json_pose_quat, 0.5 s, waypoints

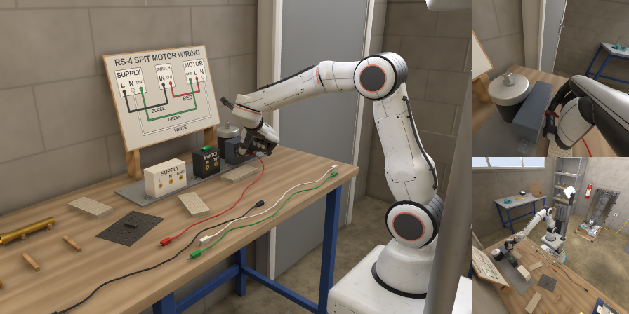R 699 -101 887, 42 -2 -91, -4 -100 0, 0, tips 23 52 153, 26 80 157, 9 64 89, -14 61 80, -31 59 72. Base. Camera -216 930 1407, 64 -68 -36, -73 -69 -1
{"arm": {"position": [0.699, -0.101, 0.887], "rotation": [0.004, 0.976, -0.018, 0.218], "gripper": 0.000, "thumb": [0.023, 0.052, 0.153], "index": [0.026, 0.080, 0.157], "middle": [0.009, 0.064, 0.089], "ring": [-0.014, 0.061, 0.080], "little": [-0.031, 0.059, 0.072]}, "base": [0.000, 0.000, 0.000]}

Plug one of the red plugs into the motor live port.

{"arm": {"position": [0.683, -0.102, 0.887], "rotation": [0.005, 0.976, -0.015, 0.216], "gripper": 0.006, "thumb": [0.023, 0.047, 0.154], "index": [0.025, 0.085, 0.156], "ring": [-0.014, 0.061, 0.079]}, "base": [0.000, -0.001, 0.000]}
